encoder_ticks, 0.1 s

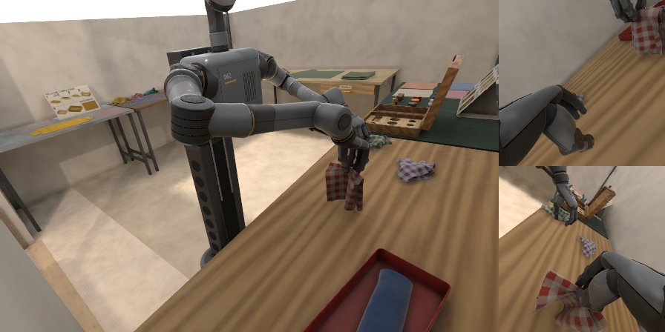R joints 68 55 -76 111 81 -42 -2, 541 -4 968, 0 1 -100, 33 95 1, 0, tips 16 38 122, 24 54 125, 6 53 125, -13 48 121. L joints -24 66 -8 132 31 -41 32, 458 312 913, 13 -4 -99, -96 24 -14, 40, tips 16 -18 123, 26 -75 125, 6 -75 124, -15 -75 121. Torso joints 706. Base. Camera 749 -716 1379, -58 66 -47, 78 61 -11
2826,2675,1180,3307,2972,1567,2026,0,16,38,122,24,54,125,6,53,125,-13,48,121,1776,2796,1954,3547,2402,1587,2406,40,16,-18,123,26,-75,125,6,-75,124,-15,-75,121,706,0,0,2048

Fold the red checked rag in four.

2799,2741,1182,3359,2891,1579,2146,0,20,61,112,23,38,118,6,45,121,-13,48,121,1776,2796,1954,3547,2401,1587,2407,40,17,-18,123,27,-75,125,6,-75,124,-16,-75,121,706,0,0,2048
